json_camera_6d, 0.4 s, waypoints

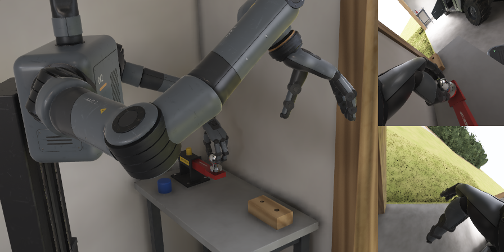R 251 -30 936, 7 94 33, 99 -4 -10, 96, tips 17 -13 122, 29 106 123, 6 107 125, -18 107 121. L 96 114 1746, 7 92 38, -55 -28 79, 38, tips 18 -18 124, 26 -72 124, 6 -73 124, -14 -43 56. Base. Camera 1713, -7 -94 -33
{"right": {"position": [0.251, -0.030, 0.936], "rotation": [0.085, -0.338, 0.937, 0.994, -0.038, -0.104], "gripper": 0.096, "thumb": [0.017, -0.013, 0.122], "index": [0.029, 0.106, 0.123], "middle": [0.006, 0.107, 0.125], "ring": [-0.018, 0.107, 0.121]}, "left": {"position": [0.096, 0.114, 1.746], "rotation": [-0.833, 0.262, -0.487, -0.549, -0.285, 0.786], "gripper": 0.038, "thumb": [0.018, -0.018, 0.124], "index": [0.026, -0.072, 0.124], "middle": [0.006, -0.073, 0.124], "ring": [-0.014, -0.043, 0.056]}, "base": [0.000, 0.000, 0.000]}

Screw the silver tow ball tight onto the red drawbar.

{"right": {"position": [0.253, -0.028, 0.938], "rotation": [0.085, -0.337, 0.938, 0.994, -0.036, -0.103], "gripper": 0.096, "thumb": [0.017, -0.013, 0.122], "index": [0.029, 0.106, 0.124], "middle": [0.006, 0.107, 0.125], "ring": [-0.018, 0.107, 0.121]}, "left": {"position": [0.100, 0.115, 1.748], "rotation": [-0.960, -0.013, 0.281, 0.266, -0.371, 0.890], "gripper": 0.023, "thumb": [0.020, -0.063, 0.106], "index": [0.024, -0.050, 0.117], "middle": [0.006, -0.053, 0.117], "ring": [-0.013, -0.043, 0.056]}, "base": [0.000, 0.000, 0.000]}
